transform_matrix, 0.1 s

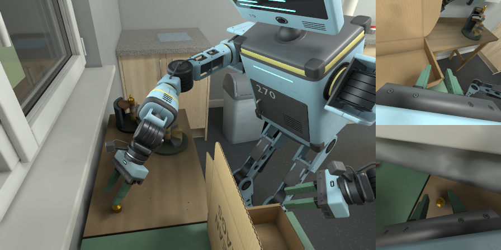R 770 -14 70, 68 8 -73, 12 -99 0, 46. L 407 306 138, 46 -67 -58, -82 -57 0, 36. Base. Camera 848 505 639, -46 -69 -56, -83 55 0
right matrix: 0.725 0.122 0.678 0.770 0.089 -0.992 0.084 -0.014 0.683 -0.001 -0.730 0.070; gripper: 0.046
left matrix: 0.329 -0.823 0.462 0.407 -0.479 -0.567 -0.670 0.306 0.814 -0.001 -0.581 0.138; gripper: 0.036
base: 0.000 0.000 0.000

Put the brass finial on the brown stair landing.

right matrix: 0.725 0.122 0.678 0.768 0.088 -0.993 0.084 -0.013 0.683 -0.001 -0.730 0.063
